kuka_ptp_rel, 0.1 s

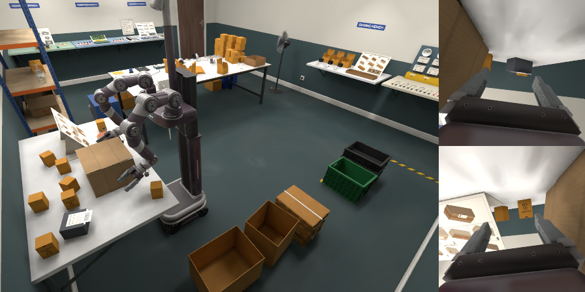R joints 18 93 15 100 -11 -91 -8, 458 -271 860, 90 -8 -44, 8 100 -3, 94. L joints 11 82 37 86 -7 -89 -4, 452 238 857, 89 6 -44, -5 100 2, 94. Torso joints 879. Base. Camera 598 1332 1854, -51 -63 -59, -79 61 3

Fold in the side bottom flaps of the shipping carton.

R: PTP_REL {A1 -0.06, A2 -0.02, A3 0.02, A4 0.03, A5 0.06, A6 -0.04, A7 0.01}
R: GRIP(94.0)
L: PTP_REL {A1 0.07, A2 -0.02, A3 0.02, A4 0.03, A5 -0.07, A6 -0.02, A7 -0.01}
L: GRIP(94.0)
